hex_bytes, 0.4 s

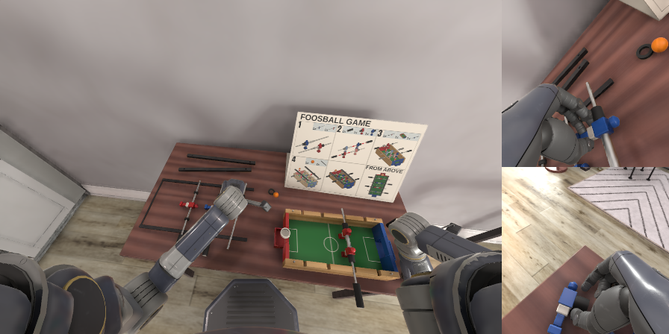R 526 683 112, 37 89 26, 24 18 -95, 16, tips 15 25 125, 15 68 125, 6 43 74, -10 40 66, -22 39 59. L -58 653 338, -17 99 3, -13 0 -99, 6, tips 9 -34 124, 25 -55 125, 5 -55 123, -10 -42 57, -21 -38 54. Base. Head 0 53. Camera 701, 0 80 60, 100 0 0

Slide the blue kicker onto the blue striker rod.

7EF7D08285AA73E70BCBF800800800800800800800800800800800800800800800800800800800800800FFF800800800800800800800800800800800800800800800800800800800800
